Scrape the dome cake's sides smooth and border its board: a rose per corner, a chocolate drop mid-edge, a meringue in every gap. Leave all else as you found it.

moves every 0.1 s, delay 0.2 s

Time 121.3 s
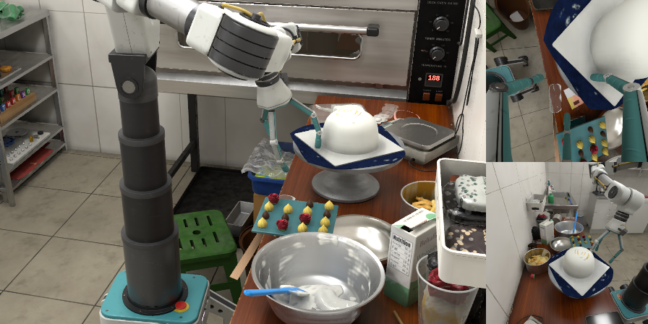C528 R525679603531595505561484423110t500439700i554531699m447531700e494583517

R514500476499482501500
R514500479499483500500i497499500
R513500482499485500500
R512500484500487501500e488488489
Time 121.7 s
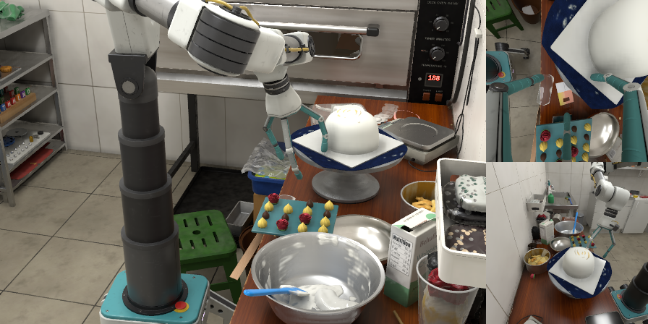C528 R529679595529595512576484437110t500439700i554531699m447531700e486578507

R511500487500489501500e490491491
R510500490500491501500i496499501e492494493
R507500493500493500500e494497496
R504500496
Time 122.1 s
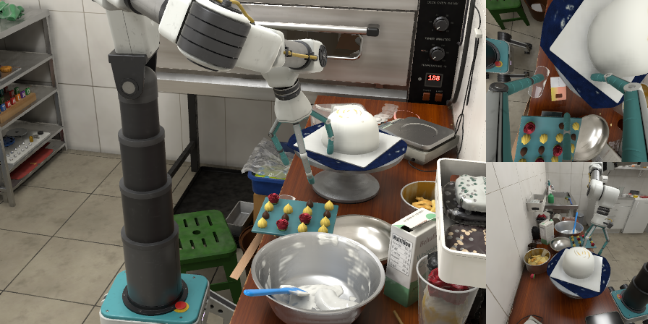C528 R533679590527595516585484449110t500439700i554531699m447531700e482574504

hold
R500500500499499501500
Ri496497501
hold
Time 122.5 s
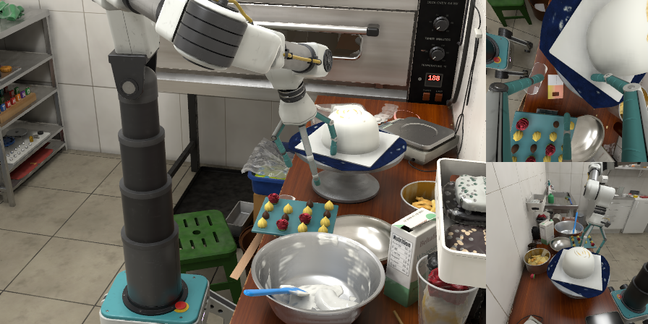C528 R535679588527595518587484454111t500439700i554532700m447531700e481573503

Ri495497500
hold
hold
hold
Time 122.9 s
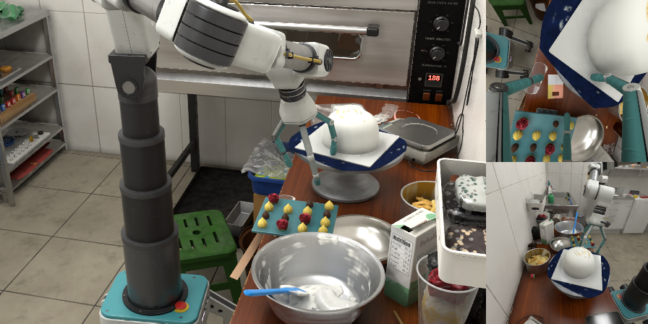C528 R535679588526595517587484454110t500439700i554531700m447531700e481573503

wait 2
R499500501
R499499501
R499498501
R498497501
R499495502
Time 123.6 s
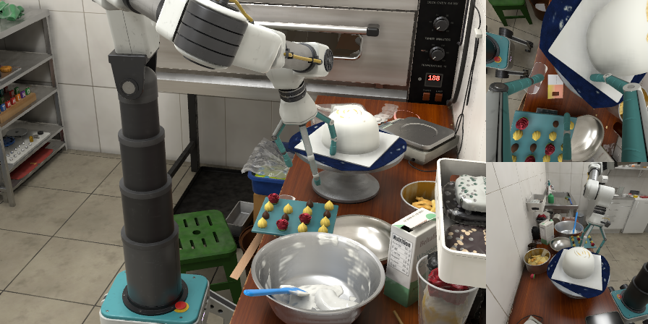C528 R535679588526595517587484454109t500439700i553530699m447531700e481573503

R499493502
R499489502i501501500
R499486501i503502500
R499488501
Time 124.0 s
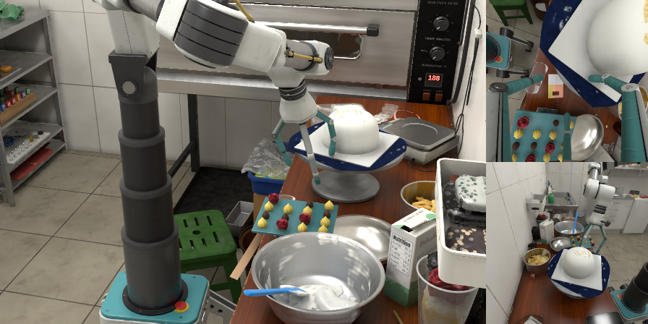C528 R535678588526595517587484454107t500439700i550529700m447531700e481573503

Ri502501500
hold
hold
hold
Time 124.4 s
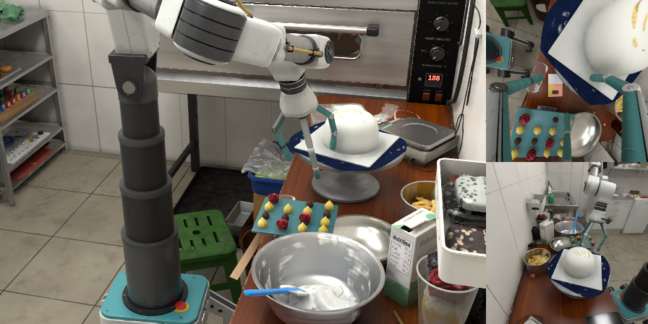C528 R535675588526595517587485454109t500439700i552530700m447531700e481571502

R497494498t500505500i496497500m504498500
R496489494500501501500t500511500i491494500m509495500
R494490488499502502500t500512500i490494500m510494500
R492495484499502503500t500512500i490494500m510494500
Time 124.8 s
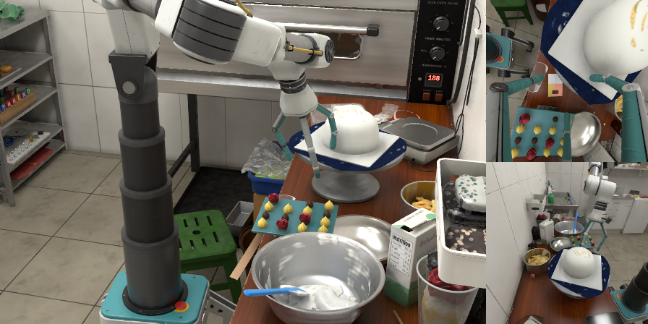C528 R535674587526595517587485454104t500442700i551529700m449530700e480571502

R490500481498503504500t500512500i490494500m510494500
R490502479498503504500t500512500i490494500m510494500
R490502479498503504500t500512500i489494500m511494500
R490502479498503504500t500512500i489494500m511494500
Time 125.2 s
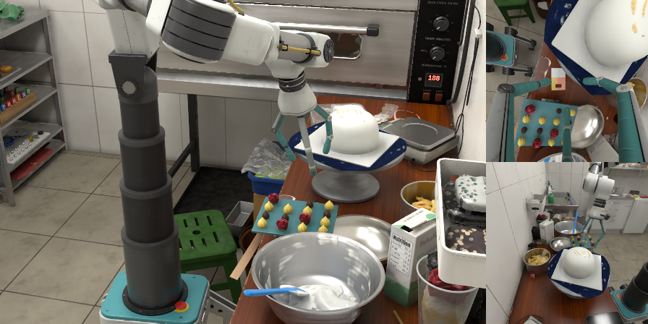C528 R532673582523596515587487452073t500458700i537521700m462522700e476570499

R490502479498503504500t500512500i489494500m511494500
R490502479498503504500t500502499i497499499m503498499
R490502479498503504500t500504499i495497499m506496499
R490502479498503504500t500503500i497498500
